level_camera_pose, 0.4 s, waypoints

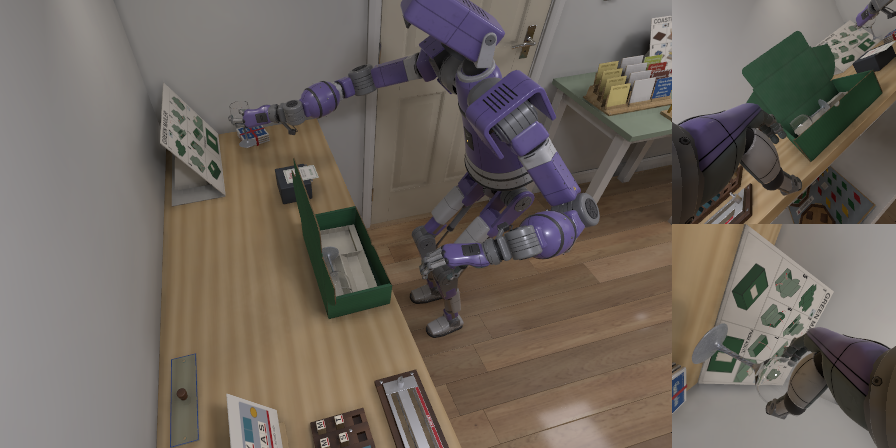R -367 825 1388, -65 20 74, -76 -3 -65, 65, tips 15 7 124, 24 86 125, 6 88 125, -10 42 56. L 245 876 683, -42 91 2, 91 42 -3, 65, tips 15 -7 124, 21 -87 125, 4 -87 126, -13 -88 122. Base. Camera 1820, -2 71 70, 100 2 0
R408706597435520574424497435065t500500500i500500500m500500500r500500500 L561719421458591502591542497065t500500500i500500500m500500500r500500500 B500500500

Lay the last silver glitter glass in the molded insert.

R414694592440533572422492438050t501527496i499487499m499486498r500499501
